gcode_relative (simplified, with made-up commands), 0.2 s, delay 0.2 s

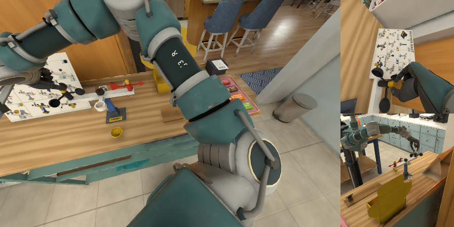R 658 38 244, 26 -44 -86, 88 47 3, 6, tips 15 31 124, 16 62 125, 6 43 72, -10 40 64, -21 39 58. Base. Head -44 56. Camera 106 -51 560, 40 -39 -83, -69 -73 0

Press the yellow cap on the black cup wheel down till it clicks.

G91 G1 X-0.7 Y-0.1 Z-0.1 A0.0 B0.0 C0.0 S0.0
M100 (thumb) 0.3 1.9 0.0
M100 (index) 0.1 -2.5 0.0
